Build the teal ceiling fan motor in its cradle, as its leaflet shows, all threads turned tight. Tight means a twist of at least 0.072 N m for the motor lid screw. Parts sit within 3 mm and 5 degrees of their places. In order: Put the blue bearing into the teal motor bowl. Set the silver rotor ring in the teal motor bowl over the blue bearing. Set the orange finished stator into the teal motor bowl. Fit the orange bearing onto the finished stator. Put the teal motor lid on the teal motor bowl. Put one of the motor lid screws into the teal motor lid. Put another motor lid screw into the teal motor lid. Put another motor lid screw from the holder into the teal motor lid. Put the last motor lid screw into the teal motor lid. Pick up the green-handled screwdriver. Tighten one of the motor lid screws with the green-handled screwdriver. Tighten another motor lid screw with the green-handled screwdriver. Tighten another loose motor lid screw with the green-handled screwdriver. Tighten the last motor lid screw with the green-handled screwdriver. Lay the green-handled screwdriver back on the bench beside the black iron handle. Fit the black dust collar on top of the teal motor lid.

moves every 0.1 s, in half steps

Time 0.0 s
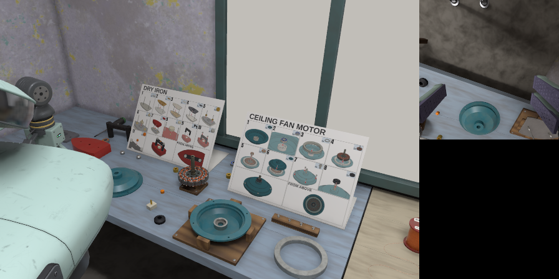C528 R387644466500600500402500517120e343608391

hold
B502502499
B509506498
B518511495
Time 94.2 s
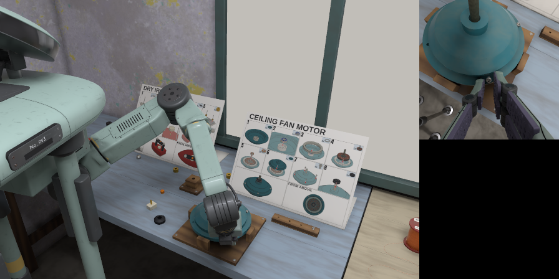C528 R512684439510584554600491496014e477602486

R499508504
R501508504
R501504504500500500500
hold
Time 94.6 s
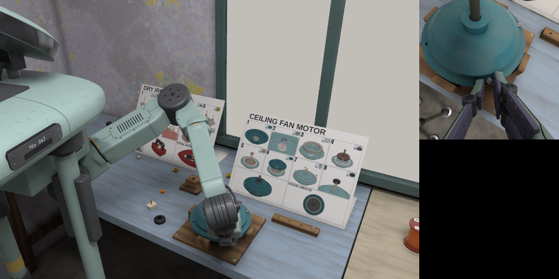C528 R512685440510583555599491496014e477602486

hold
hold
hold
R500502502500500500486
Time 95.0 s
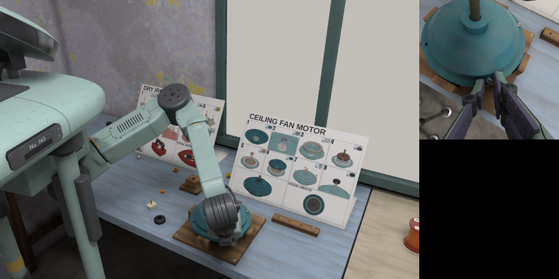C528 R512685440510583555599491496014e477602486

hold
hold
hold
R502504500
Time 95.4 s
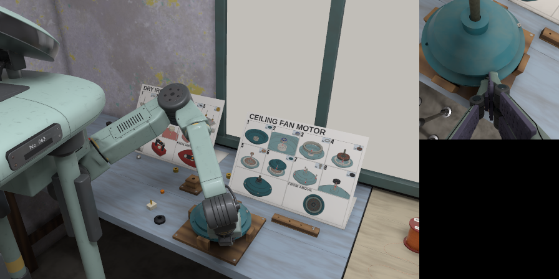C528 R512685440510583555599491496000e477602486

hold
hold
hold
hold
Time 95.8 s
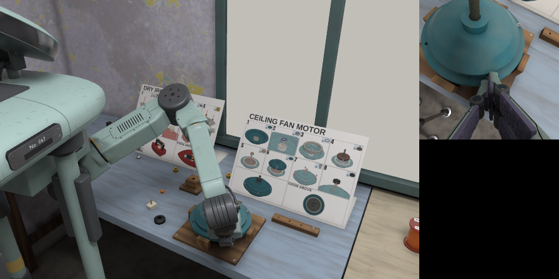C528 R512685440510583555599491496000e477602485

hold
R500500502
R498498500
R499494498
R500492494500500500516
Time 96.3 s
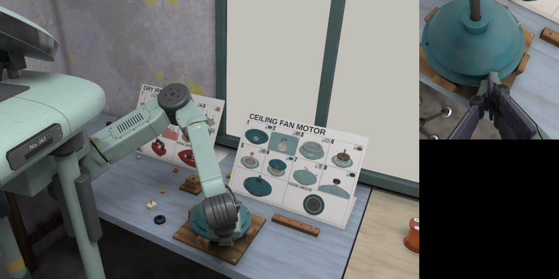C528 R512684439510583555599491496000e477602486

R500490494
R500492494
hold
R500498498
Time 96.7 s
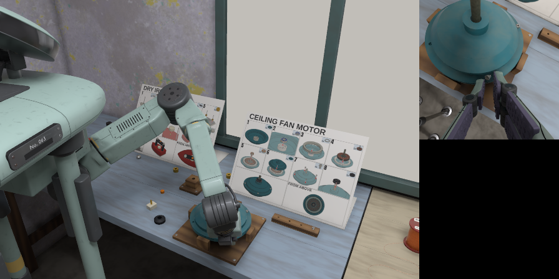C528 R512683438510583555599491496016e477601485

hold
hold
R500500500502510509496
R501500502503522519500
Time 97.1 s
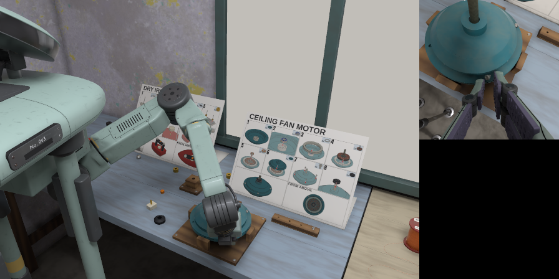C528 R512683438509583555599495491012e477601485

R501502502506536533500
R504502501506546541500
R504500501506554549500
R504498501506558551500
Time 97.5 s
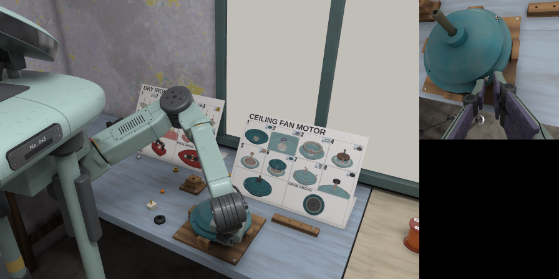C528 R513683439503583556588525460012e479603484

R504500501505560553500
R504500501503560554500
R503500503501558554500
R503500503500560556500
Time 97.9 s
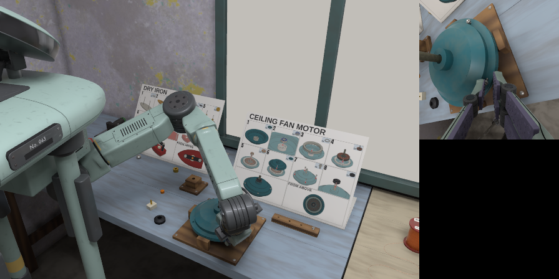C528 R513683439496581558549552430012e481607483

R504500501498560555500
R504500501496558555500e507504487
R504498501497554551500e504490483
R504500501497546545500
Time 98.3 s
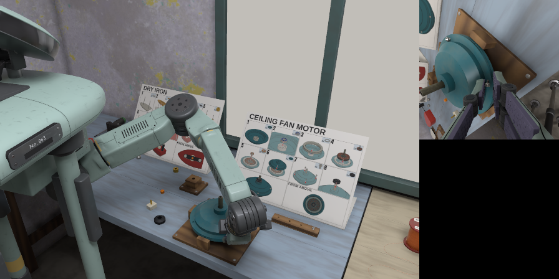C528 R514682439489579560498560420012e482608480

R502500500497534534500
R501500502496522522500
R500500500498512510500
R500500500
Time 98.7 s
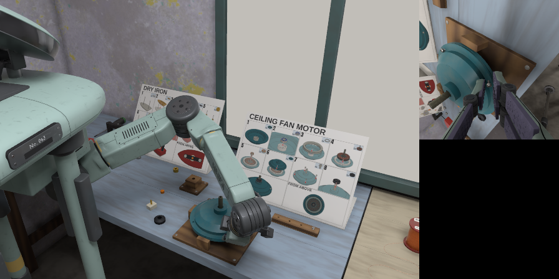C528 R514683439486579560478557421012e483609480

hold
hold
R499504504
R498506508
R498510510
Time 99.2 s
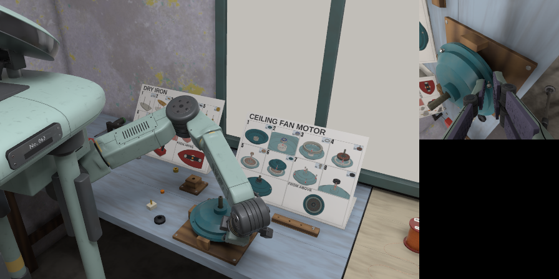C528 R514683440486579560478557421012e483609480

R498508508
R499506504
R500504502
hold
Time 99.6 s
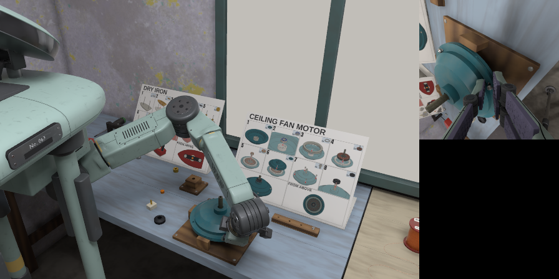C528 R514684441486579560478557421012e483609481

hold
hold
hold
R500502500500500500496
hold
